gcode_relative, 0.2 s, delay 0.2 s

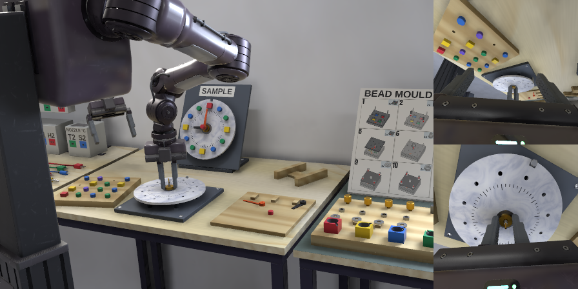R 346 94 55, 0 0 -100, 74 -67 0, 22. L 369 379 144, -14 -53 -84, 97 -26 0, 110. Base. Camera -530 -1083 571, 65 71 -27, 73 -68 -7

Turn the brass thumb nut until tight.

T1 G91 G1 X0.0 Y-0.2 Z0.4 A-0.1 B0.0 C-7.1 S35.1
